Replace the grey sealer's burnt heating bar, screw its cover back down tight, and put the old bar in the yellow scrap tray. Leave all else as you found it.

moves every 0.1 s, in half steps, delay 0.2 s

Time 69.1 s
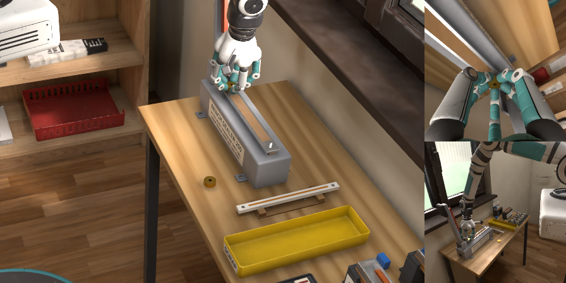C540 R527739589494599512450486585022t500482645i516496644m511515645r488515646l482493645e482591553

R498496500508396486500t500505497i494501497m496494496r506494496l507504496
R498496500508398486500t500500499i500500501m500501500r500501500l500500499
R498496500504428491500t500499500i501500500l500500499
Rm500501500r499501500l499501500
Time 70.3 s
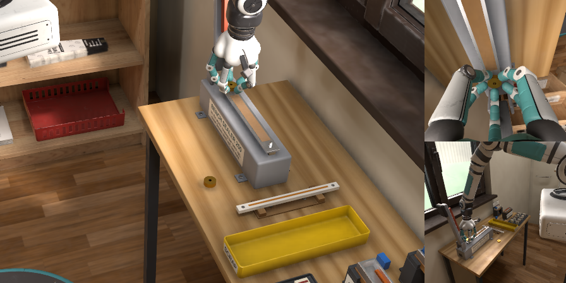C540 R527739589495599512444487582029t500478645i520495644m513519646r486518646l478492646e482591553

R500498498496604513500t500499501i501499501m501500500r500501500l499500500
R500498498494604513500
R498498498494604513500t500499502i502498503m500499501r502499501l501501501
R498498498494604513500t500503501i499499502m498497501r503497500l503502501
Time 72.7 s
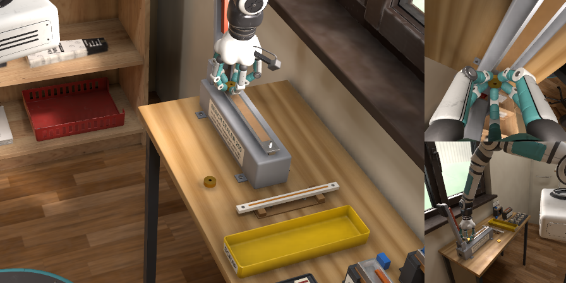C540 R527738589495599513400495500025t500479645i519496645m511516646r487516646l480491647e482591553

Rt500499500
Rm501501500
R500498498499524504500
R500498498498566509500
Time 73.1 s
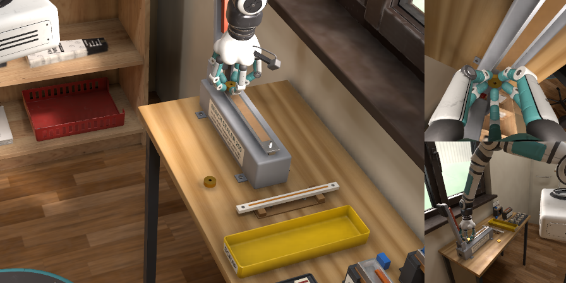C540 R527738589495599513400495500029t500478645i520495644m513518645r485518646l478491646e482591553

R500498498496594511500
R500498498494602513500i499500500
R498500498494604513500
R498500498494604513500t500501500
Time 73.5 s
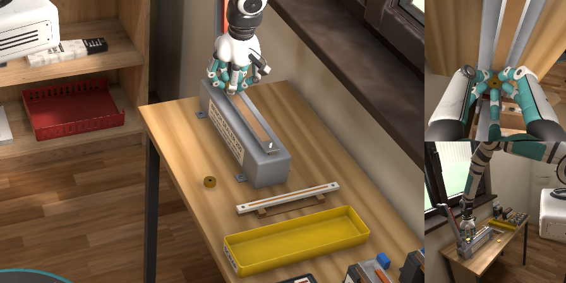C540 R527738589495599513414489550029t500478645i520495644m513518645r485518646l478491646e482591553

R500498498494604513500t500499500i501500501m500501500r500501500l499500500
R500498498494604513500i502499501r500502500
R500498498494604513500i502499501m501501500
R500498498494604513500t500499501i502499502m501501501l499501501
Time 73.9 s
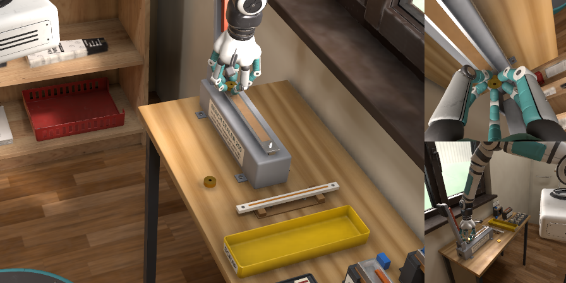C540 R527739589495599513477487596030t500478645i520495644m513518645r485518646l478491646e482591553

R500498498496604513500i502499502r502499500l500501501
R498498498496604513500t500503501i498500501m499498501r503497500l503502500
R498498498494598513500i496501500m498497500r503496500l505502500
R500498498498564509500t500505500i495501500m498496500r503496500l505502500
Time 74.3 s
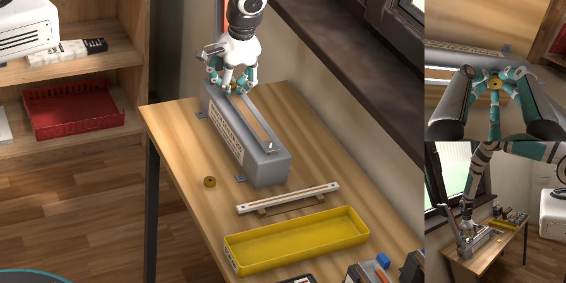C540 R527739589495599513561493579031t500477646i522493647m514519646r486519647l477492647e482591553

R500498498500520502500t500504500i495501500m497496500r501500500l505502500
R500498498501464496500t500501499i498500499m498498499r502497498l503501498
R498498498504420491500t500505497i491503495m494493495r506491495l509503495
R498498498506400487500t500510494i485504490m490486490r510485490l516506490
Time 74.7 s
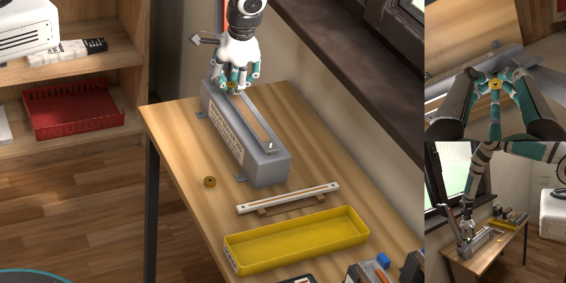C540 R527738589495599513573495568025t500481647i519494647m512517647r488517647l481493647e482591553

R500498498506396487500t500514492i480506487m488482487r514482486l521509486
R500496498506396487500i481505488
R500496498506396487500m489484488r514483487l520510487
R498496500506396487500i482504489
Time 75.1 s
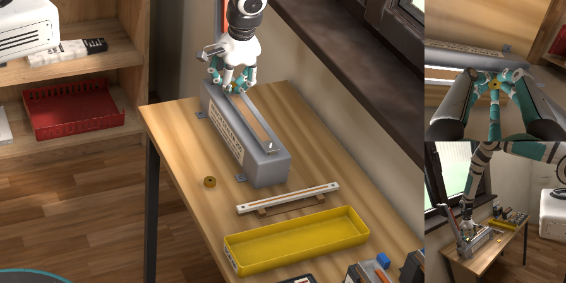C540 R527739589494599513515488598021t500483645i517496645m511515646r488515646l482493646e482591553

R498494500508396486500i482503490
R498492500508396486500
R498492500508396486500
R498492500508396486500l519511487
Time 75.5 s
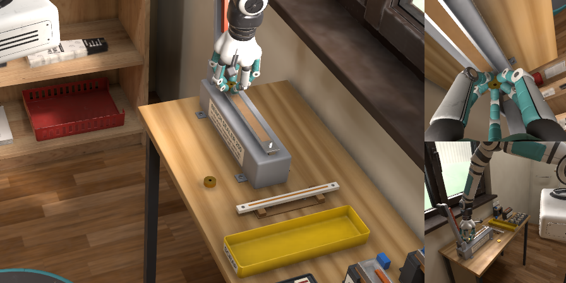C540 R527739589494599512432487572021t500483645i516496644m511515645r488515646l482492646e482591553

R498492500508396486500
R496492501506412487500
R496492501505452493500m489485490l519512487
hold
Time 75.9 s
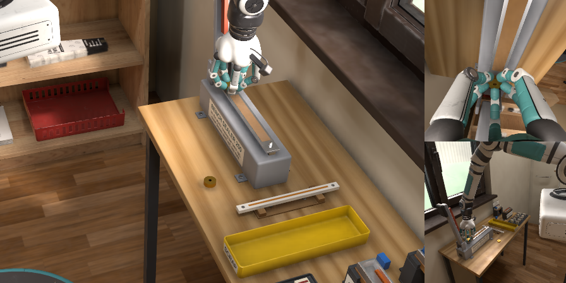C540 R528739589494599512401493513021t500482645i516495644m511514645r488515646l482492646e482591553

hold
R498490500m486486488l517511488
R496482499
R496476499r511481487
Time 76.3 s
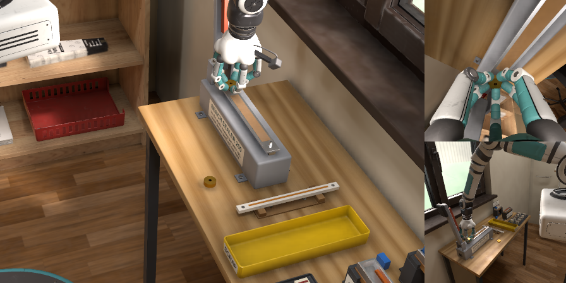C540 R528738589495599513400495500021t500482645i517494645m513514645r490516646l483494645e481590553

R496474499
R491476494
R479480486
R458490473498508500500
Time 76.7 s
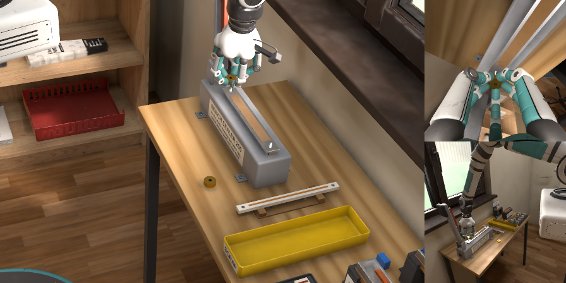C540 R527733589495599513400495500021t500482645i517494645m513514645r490516646l483494645e480586552

R440500465498522500500
R434506464496548501500m485487489r511481487l518510489
R436508463494572501500
R438514465496584501500
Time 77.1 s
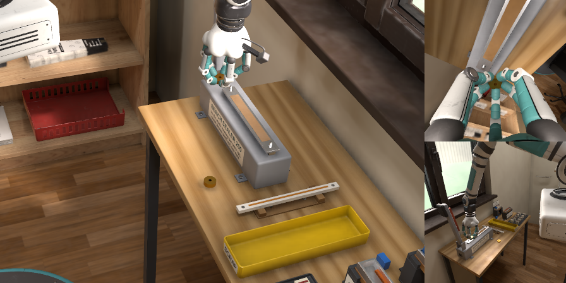C540 R517732583496599512401495513021t500482645i517494645m512514645r490516646l483494645e476579551

R443524468498586498500
R452538473498586498500
R461546477500582498500
R477538486500560498500
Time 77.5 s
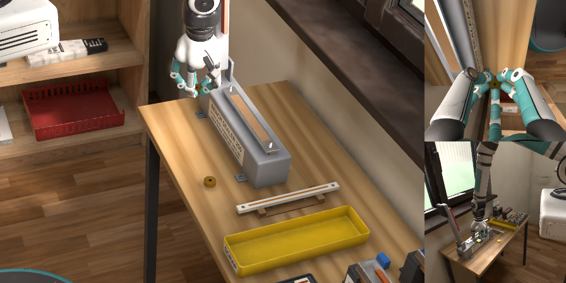C540 R505737576504599510428496569021t500482645i517495645m512515645r489516646l482494646e475578553

R490522492502534498500
R495516495502522500500
R497512496502516500500
R498508498502512500500
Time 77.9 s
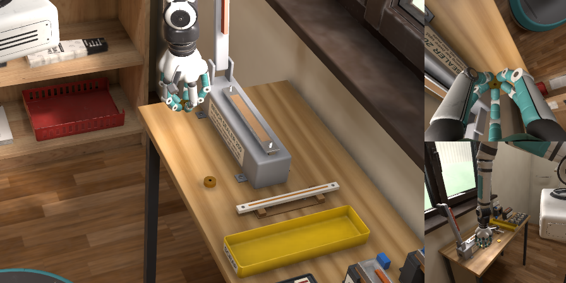C540 R501744573509599507460497592021t500482645i517495645m512515645r489516646l482494646e476583556

R498504498i483505490r511480487l518511488
hold
hold
hold
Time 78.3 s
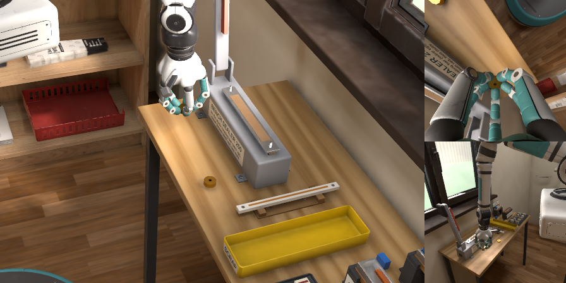C540 R501746573509599507467496594021t500482645i517495645m512515645r489515646l482494646e476584556

hold
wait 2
Re497500496
Rm485486489r512480486
R497496496e495500495
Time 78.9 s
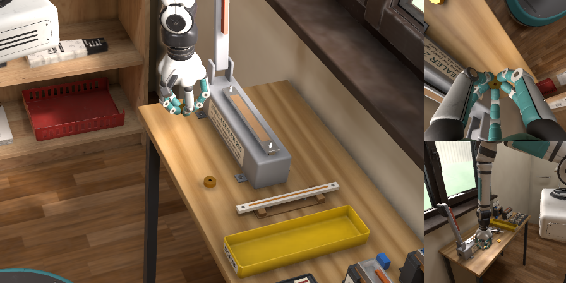C540 R501746573509599507467496594021t500482645i517495645m511515645r489515646l482493646e476584556

Re493500495
Re491504496
Re491504496
Re491504494
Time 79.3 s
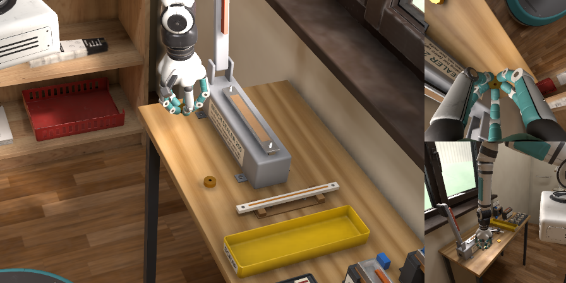C540 R501745573509599507467496594021t500482645i517495645m511515645r489515646l482493646e474584555

Ri483503491m485486488r512480485l517512488e489504494
Re488506492
Re486504492
Re486506490
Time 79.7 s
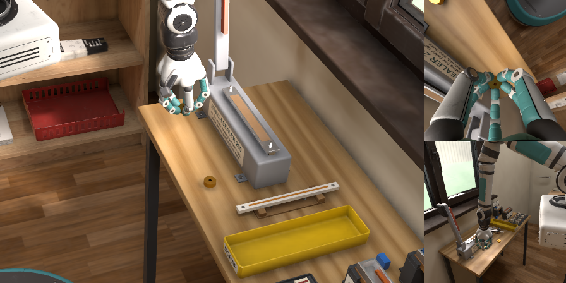C540 R501746573509599507467496594021t500482645i517495645m511515645r489515646l482494646e472585554

Re484506491
Re484508491
Re482508489
Re482508489
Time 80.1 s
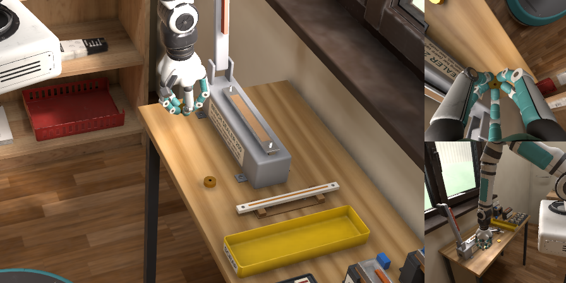C540 R500746573509599507467496594021t500482645i517495645m511515645r489515646l482494646e469586551

Re482508489
R500498498e482510489
Re479510488
Re479510488
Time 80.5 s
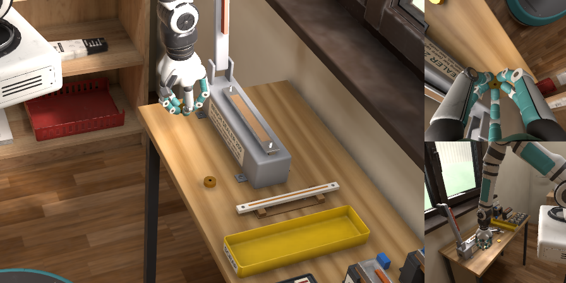C540 R500746573509599507467496594021t500482645i517495645m511515645r489515646l482494646e465588549

Re480510490
Re482510489
Re482512489
Re482512489
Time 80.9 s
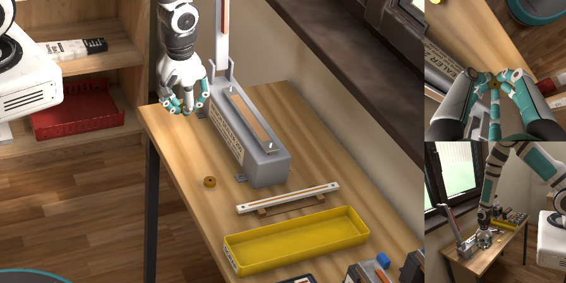C540 R500746573509599507467496594021t500482645i517495645m511515645r489515646l482494646e460590546

Re482512489
Rl517513488e484512491
Re486510490
R500500498e486510492
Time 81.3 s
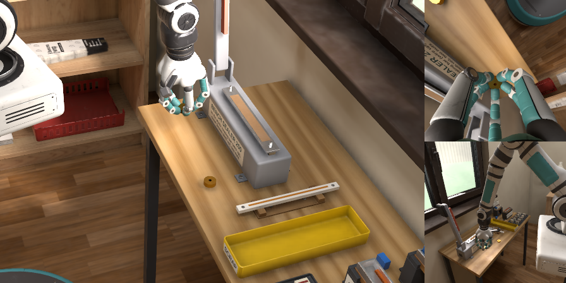C540 R501746573509599507467496594021t500482645i517495645m511515645r489515646l482494646e456592543

Re488510492
Re489508494
Re491508496
hold
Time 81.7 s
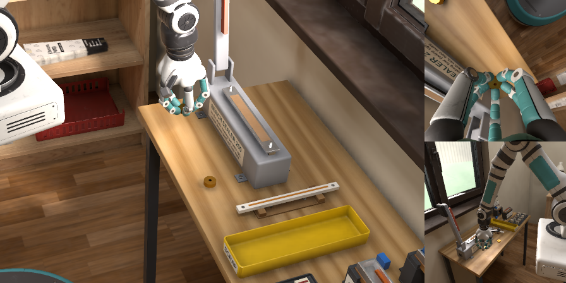C540 R501746573509599507467496594021t500482645i517495645m511515645r489515646l482494646e453594541

Re495506497
R500500498
hold
hold
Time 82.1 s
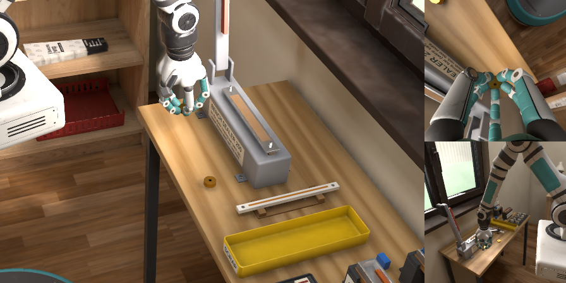C540 R500746573509599507467496594021t500482645i517495645m511515645r489515646l482494646e452595541

hold
R498514498500516500500
R497532496502530498500i484503491
R497548496504534497500
R495554495504534497500
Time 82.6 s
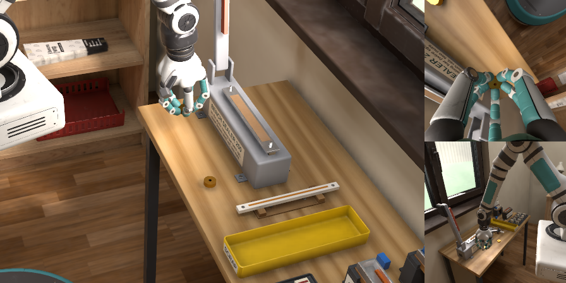C540 R500748573510599507475496597021t500482645i517495645m511515645r489515646l482494646e454597542

R497548496502522498500
R498538498t500510495i488502494m488489491r509484490l514509492
R500526498t500503498i496501498m496496497r503494497l505504497
R499516496t500499500i501500500m500501500r500501500l499500500
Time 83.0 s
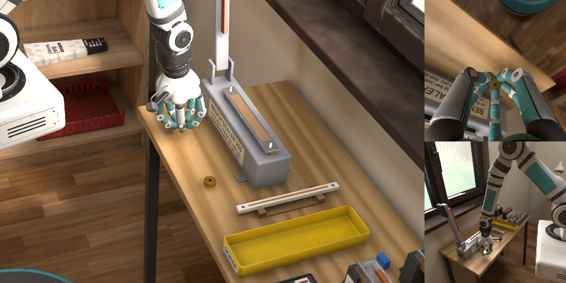C540 R500759573513599506494495600021t500482645i517495645m511515645r489515646l482494646e460604547

hold
R500500498t500499500m500501500r500500499
Ri501499500l500500499
Rt500497500i503499500m501502500r498501500l497500500
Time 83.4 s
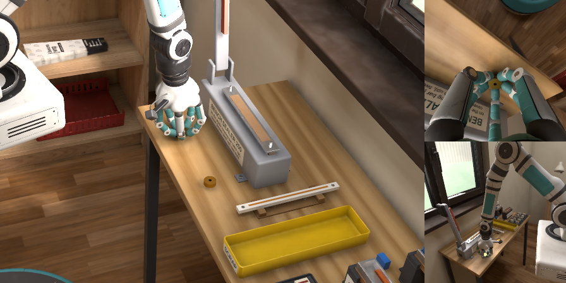C540 R500762573513599506494495600025t500481646i518495646m513516646r488518647l480493646e461605548

Rt500493500i508497500m504506500r495505500l493498500
Rt500490500i510496500m506509500r493509500l489497500
Rt500492501i508497501m505507501r495507500l492498501
R500494498t500495501i505498501
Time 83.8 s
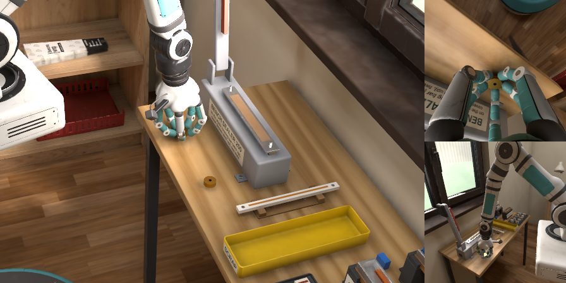C540 R500762573513599506494495600033t500476646i523493645m515520646r485520646l476492646e461605548

R500488498
R500474498
R500458498500506502500t500498500i502499500m501502500r500501500l498500500
R501438494501528506500t500494500i505498500m503504500r498504500l495498500
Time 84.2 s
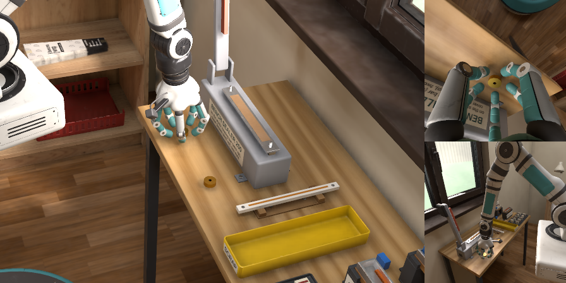C540 R500761573513599506494495600047t500469647i529491646m518525647r481525646l470490647e460603547

R506420489503554507500t500491500i508497500m505507500r495507500l492497500
R519408482504570509500t500490500i510497500m506509500r494509500l490497500
R535406479502578512500t500489500i511497500m507509500r493509500l489497500
R559422479502580512500t500489500i512496500m507510500r493509500l489497500
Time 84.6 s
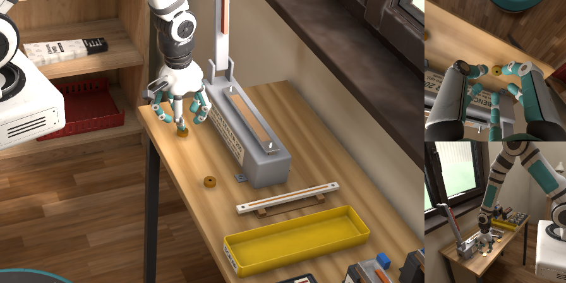C540 R501746571510599505522493597059t500462647i535488646m522530647r478530646l465488647e451594539

R581444478502580510500t500490500i511497500m506509500r494509500l490497500
R599466475500580510500
R603484476498576509500i504499500
R590502481497552505500
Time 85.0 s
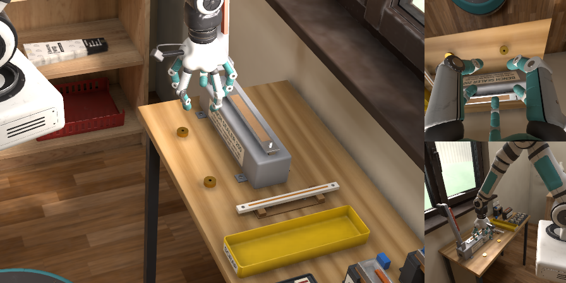C540 R516731567504600502574496567085t500449647i548485646m530541647r471541646l452485647e453594534

R568514485498526502500
R541532488
R519544494
R506542499
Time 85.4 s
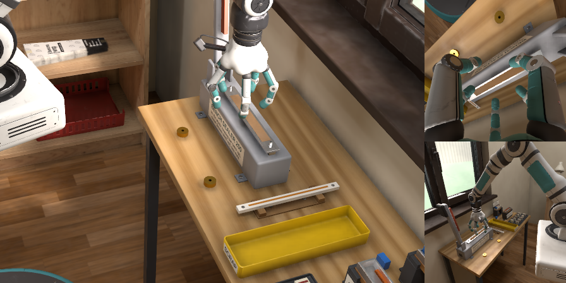C540 R534732563499600500592501538089t500447647i550484646m531543647r469543646l450484647e465602535

R500534500
R498524498
R498514498t500502500i498500500m499498500r501498500l502500500
R498506498
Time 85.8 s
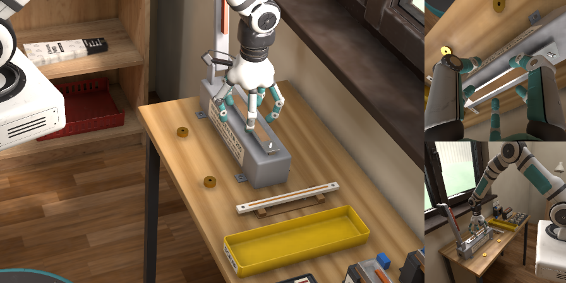C540 R535741563500600500592500539089t500447647i550484646m531543647r469543646l450484647e469606537

Rt500506499i491503499m495492498r505493499l509503498
Rt500502500i499500500m499499500r501499500l502501500
R500498498t500503500i496501500m497496500r502496500l504501500
Rt500499501i502500501m501502501r499501501l498499501
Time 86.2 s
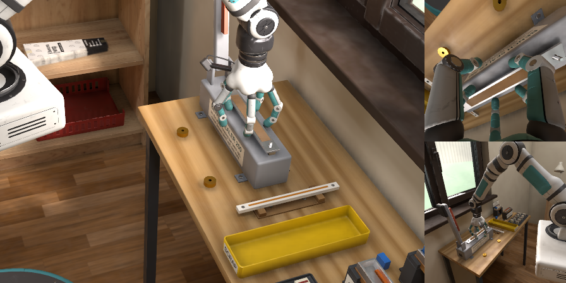C540 R535743563500600500592500539080t500451646i546485646m528538646r472539646l455485646e469607537

Rt500499500m501501500
Rt500502500i499501500m499499500r501499500l502501500
R500500500t500506500i494502500m496495500r503495500l506502500
Rt500510500i491502500m494492500r505493500l509503500
R500500500t500511500i489503500m493491500r507491500l511504500
Rt500506500i490503500m496494500r506492500l505502500
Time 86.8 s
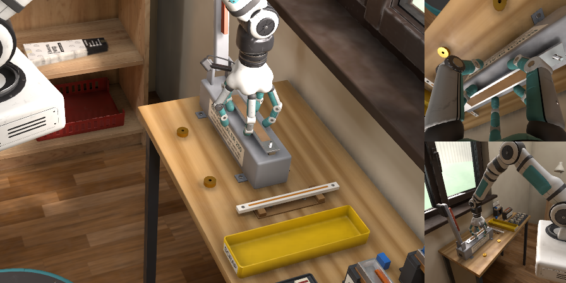C540 R535743563500600500592500539071t500457647i542487647m525535647r474535647l459487647e469607537

R500498500t500505500i495502500m501500500r500500499l506502500
R502498500t500501499i499502499m499498499r501498499l502502499
R502500500t500504499i495503498m496493498r504493498l507504498
R502500500t500506497i491504496m493489496r507489496l510505496
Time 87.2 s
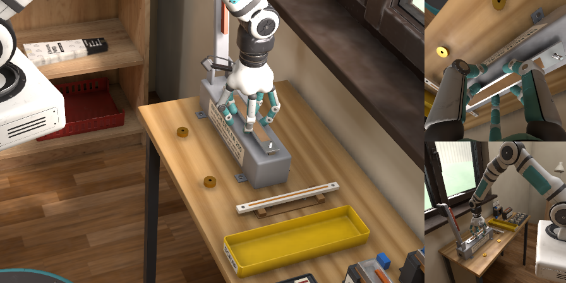C540 R536743563500600500592500539061t500464647i535487647m523533647r477533647l465487647e470607537

R502498500t500508497i488505495m492487495r508487495l512506495
Ri490506496
hold
Ri495507498
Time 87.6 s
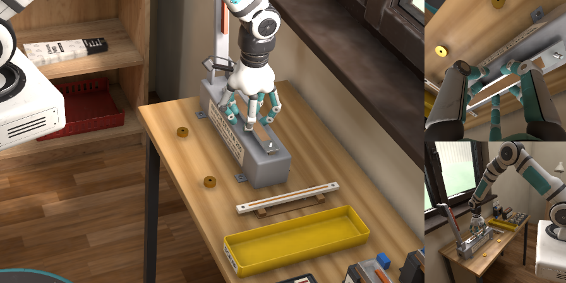C540 R536743563500600500592500539051t500471644i529486644m520530646r480530646l471486645e470608537

R498496498r505490497
R498492498l505507498
R500488498
R500484498
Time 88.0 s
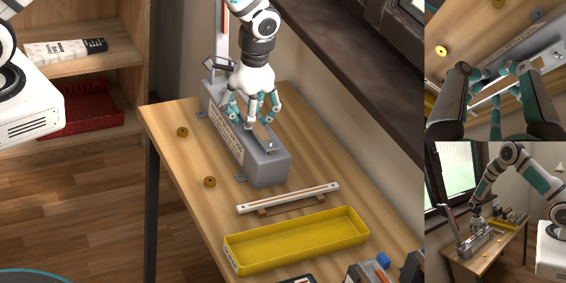C540 R536743563500600500592500539049t500473643i527486644m520529646r481529646l473486644e469607537

R498480500
R498478500
R500474498
R500472498
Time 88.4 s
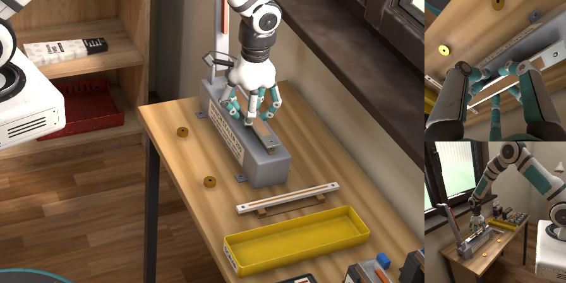C540 R536739564500600500592500539049t500473643i527486644m519529646r481529646l473486645e468605536

R495472497
R485472495
R469476488
R438484473
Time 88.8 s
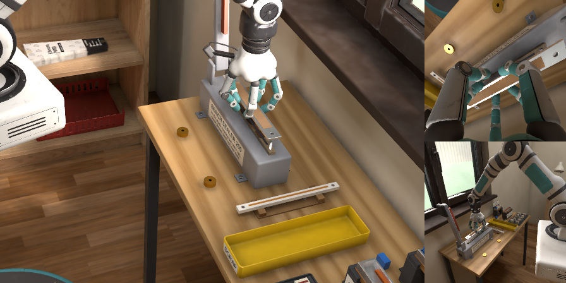C540 R534733563500600500592500539049t500473643i527486644m519529646r481529646l473486645e465602535

R409498460
R398514458
R407536463
R434568472
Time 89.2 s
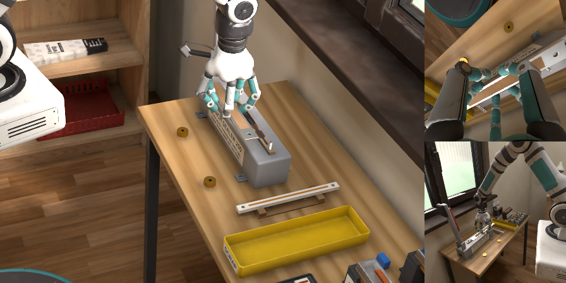C540 R518733556500600500592500539049t500473643i527486644m519529646r481529646l473486645e455594531

R458590482
R478590490
R491578494
R495558497
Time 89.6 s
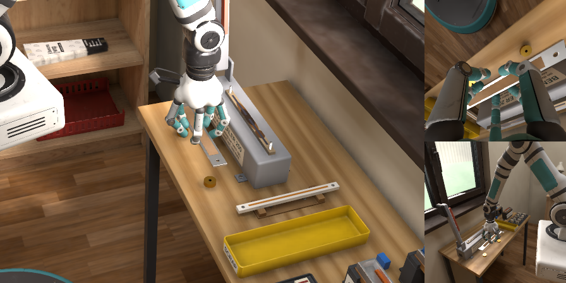C540 R507750552500600500592500539049t500473643i527486644m519529646r481529646l473486645e461599533

R498538498t500499501i496505499m496491497r505491497l505505498
R500522498t500493502i502503500m499496499r501496498l498503500
R500512498t500484503i513499502m506505501r494505501l487499502
R500504498t500480503i519497502m510511501r490511501l481497502
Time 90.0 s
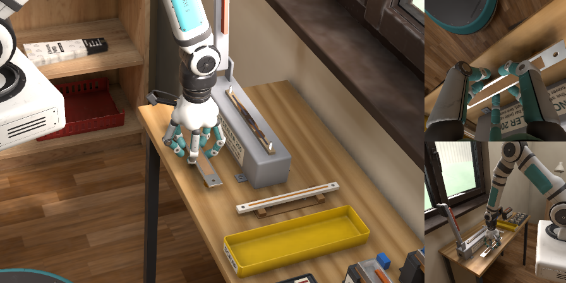C540 R507761551500600500592500539050t500471644i528485645m519529646r481529646l473485645e468605536

Rt500484502i519498502m510511501r490511501l481497502
Rt500492500i513500500m507508500r493508500l487500500
Ri505501500m503503500r497503500l494501500
Ri501501500l499502500
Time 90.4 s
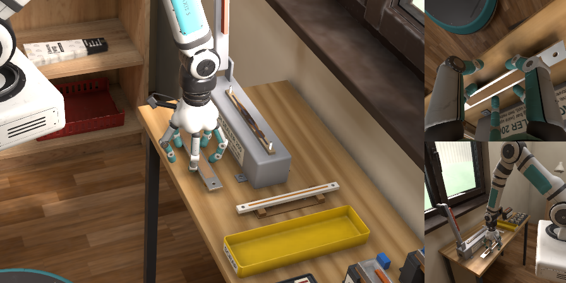C540 R507761551500600500592500539082t500451647i547484647m529540647r471540647l454483647e468606536

R498496500
R498490500
R500476498
R500460498
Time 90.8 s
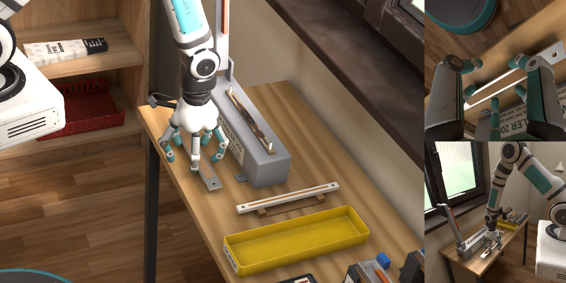C540 R507760551500600500592500539084t500450646i548484647m530541647r470540647l453485647e468605536

R498440498
R500424500
R502416500
R506418501
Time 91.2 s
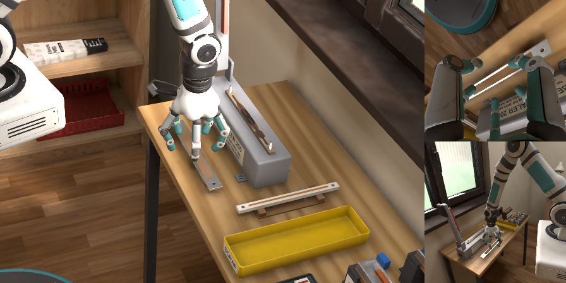C540 R507748551500600500592500539084t500450646i548484647m530541647r470540647l453485647e459597533

R520436506
R529460511
R520482506
hold
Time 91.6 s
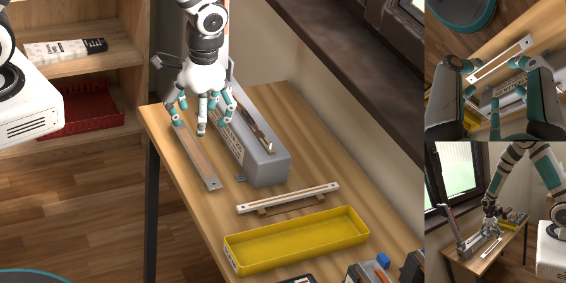C540 R511734553500600500592500539084t500450646i548484647m530541647r470540647l453485647e452592530

R500498498
hold
Rt500499500l499500500
Rt500493502i512496502m504505502r496506502l488496502
Rt500479504i532489500m511516503r488516503l471490502
Rt500472502i550484491m518526501r481526501l454485494
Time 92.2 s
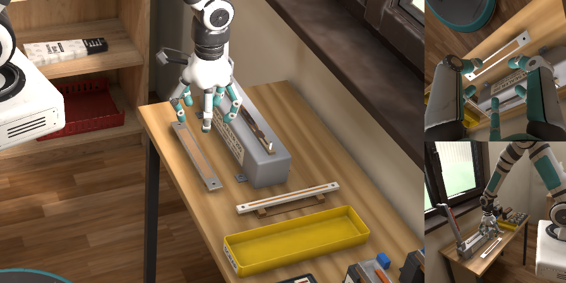C540 R512734553500600500592500539085t500450646i548484647m530541647r470541647l452485647e452592530

Rt500470498i550484483m519526498r481526498l454485487
Rt500479497i528491488m513518497l463488482
Ri515495490
Rt500496499i509497493l490497491
